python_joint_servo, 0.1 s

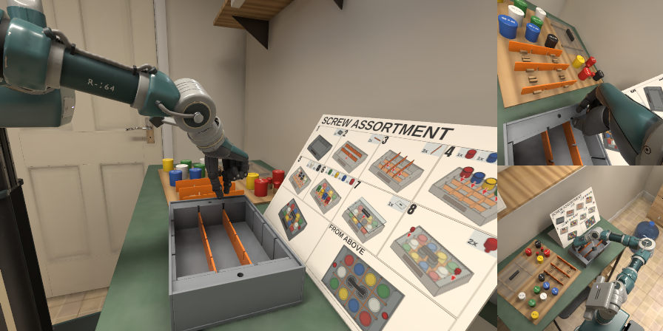R joints 63 94 -78 104 113 -41 -41, 454 -393 971, 6 2 -100, 79 61 6, 3, tips 15 33 125, 16 60 126, 7 43 74, -10 40 66, -22 39 60. Torso joints 738. Base. Camera 284 -881 1162, 42 88 -25, 91 -42 3
arm.servo_j([1.103, 1.635, -1.359, 1.813, 1.979, -0.711, -0.724])
arm.gripper.move(0.003)
arm.move_thumb(0.015, 0.033, 0.125)
arm.move_index(0.016, 0.060, 0.126)
arm.move_middle(0.007, 0.043, 0.074)
arm.move_ring(-0.010, 0.040, 0.066)
arm.move_little(-0.022, 0.039, 0.060)
torso.move(0.738)
base.move(0.000, 0.000, 0.000)

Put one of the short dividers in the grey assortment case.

arm.servo_j([1.114, 1.577, -1.345, 1.773, 2.067, -0.814, -0.901])
arm.move_index(0.015, 0.060, 0.126)
arm.move_little(-0.021, 0.039, 0.060)
